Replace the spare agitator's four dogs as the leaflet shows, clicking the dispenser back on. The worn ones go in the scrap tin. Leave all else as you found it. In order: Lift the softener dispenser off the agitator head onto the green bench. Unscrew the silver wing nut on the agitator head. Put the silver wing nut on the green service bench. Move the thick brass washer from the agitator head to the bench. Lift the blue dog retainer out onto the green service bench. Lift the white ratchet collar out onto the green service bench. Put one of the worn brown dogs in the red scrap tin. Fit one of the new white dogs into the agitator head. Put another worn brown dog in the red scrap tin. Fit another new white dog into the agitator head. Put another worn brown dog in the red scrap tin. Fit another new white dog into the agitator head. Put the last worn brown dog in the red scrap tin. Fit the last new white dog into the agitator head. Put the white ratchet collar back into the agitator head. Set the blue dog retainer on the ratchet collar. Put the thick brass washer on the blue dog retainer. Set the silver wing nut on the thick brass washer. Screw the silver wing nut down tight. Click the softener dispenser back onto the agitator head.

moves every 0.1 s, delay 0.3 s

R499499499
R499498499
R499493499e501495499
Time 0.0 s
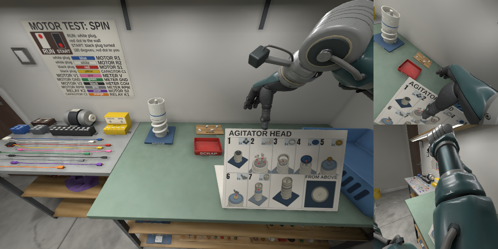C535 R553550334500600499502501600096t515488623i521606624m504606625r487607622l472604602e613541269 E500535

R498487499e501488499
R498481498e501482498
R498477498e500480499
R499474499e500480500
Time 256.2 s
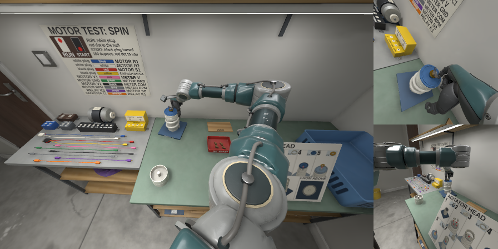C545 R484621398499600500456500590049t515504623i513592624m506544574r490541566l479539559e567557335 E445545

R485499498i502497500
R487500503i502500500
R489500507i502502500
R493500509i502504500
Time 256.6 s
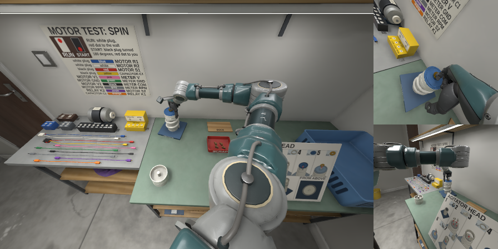C545 R480621396500600500457500590045t515504623i514585624m506544574r490541566l479539559e565557337 E445545

R497499511i501506500
R501499511i501507499
R505499510i500508499
R509499508i499507499
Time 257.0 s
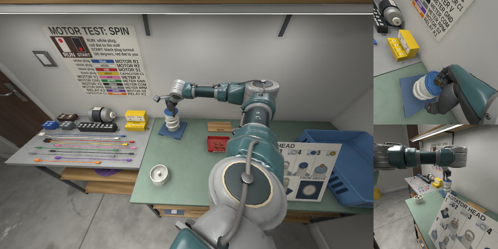C545 R476621399500600500456500590044t515504623i516583625m506544574r490541566l479539559e561558339 E445545

R512499505i498506499
R513499502
R514499499i497503500
R513499495
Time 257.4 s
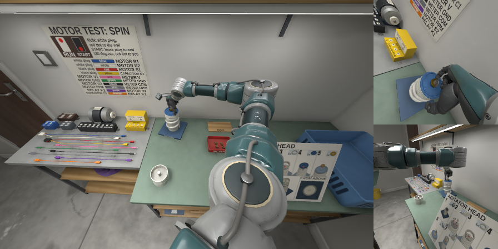C545 R479621403499600500456500590047t515504623i517589624m506544574r490541566l479539559e561558340 E445545

R511499491i497498501
R508500488i498496501
R504500486i499494501
R500500486i500493500
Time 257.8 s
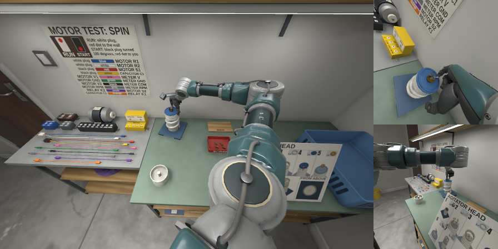C545 R484621402499600500456500590050t515504623i515596623m506544574r490541566l479539559e565557337 E445545

R496499486i501492500
R493499488i501492500
R490499490t499500500i501493501
R487499494i502495501
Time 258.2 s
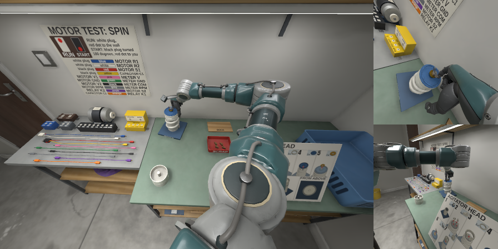C545 R484621398499600500456500590049t515504623i513592623m506544574r490541566l479539559e567557335 E445545

R486500497t500499500
R486500501t501500500
R488500505i502501500
R491500508i502503500
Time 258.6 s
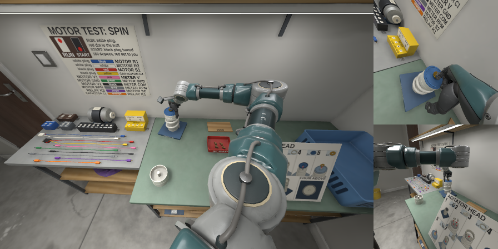C545 R480621396500600500457500590046t514504623i513586624m506544574r490541566l479539559e565557337 E445545

R495499510i502505500
R499499511i501506500
R503499511i500507500
R506499509i499508499
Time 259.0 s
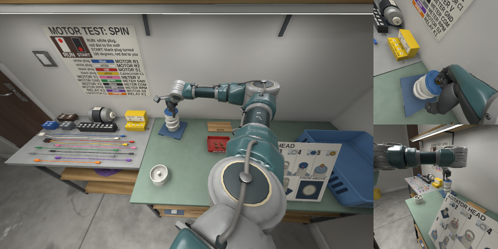C545 R477622399500600500456500590044t515505623i516583624m506544574r490541566l479539559e561558339 E445545

R507499506i499507499
R506499503
Ri498504499
hold
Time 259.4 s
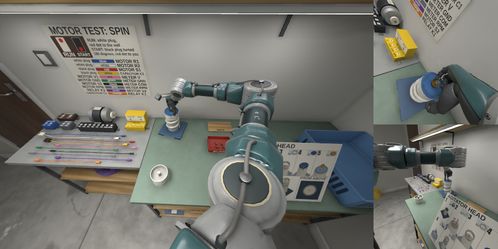C545 R478622403499600500456500590047t516505623i517588624m506544574r490541566l479539559e560558340 E445545

Ri498501500
Ri498500500
Ri498499500
Ri498497497
